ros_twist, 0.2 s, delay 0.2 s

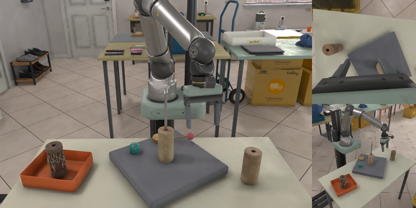R 576 114 232, 17 3 -98, 18 -98 0, 82. Base. Camera 1335 -32 641, -91 0 -41, 1 100 -2

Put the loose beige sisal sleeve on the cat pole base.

twist: {linear: {x: -0.012, y: 0.224, z: -0.065}, angular: {x: 0.05, y: 0.00, z: 0.39}}
gripper: {position: 0.082}
cmd_vel: {linear: {x: 0.000, y: 0.000}, angular: {z: 0.00}}
